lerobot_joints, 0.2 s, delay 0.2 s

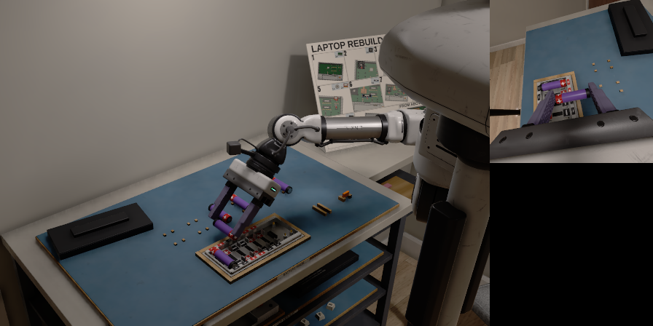R joints 58 82 -94 125 -73 55 -41, 603 191 69, -11 69 -72, 98 17 1, 64. Torso joints 650. Camera -206 634 732, 75 -45 -50, -51 -86 1
{"j1.pos": 57.7, "j2.pos": 81.6, "j3.pos": -94.1, "j4.pos": 125.3, "j5.pos": -72.7, "j6.pos": 55.0, "j7.pos": -40.6, "grip.pos": 58, "t1.pos": 650.0}

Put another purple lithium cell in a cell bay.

{"j1.pos": 62.9, "j2.pos": 82.1, "j3.pos": -96.1, "j4.pos": 132.9, "j5.pos": -74.6, "j6.pos": 53.7, "j7.pos": -38.4, "grip.pos": 50, "t1.pos": 650.0}
